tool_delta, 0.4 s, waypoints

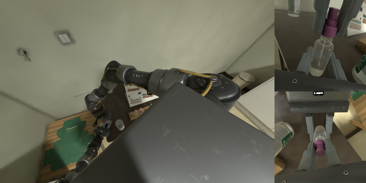R -257 761 255, 0 100 0, -100 0 10, 21. L -255 825 260, 29 22 93, 95 0 -30, 31. Base. Head -44 54. Camera 864, 0 81 58, 100 0 0

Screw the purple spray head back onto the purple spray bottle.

R500500509500500503491 L500500500500500500492 B500500500 E501500
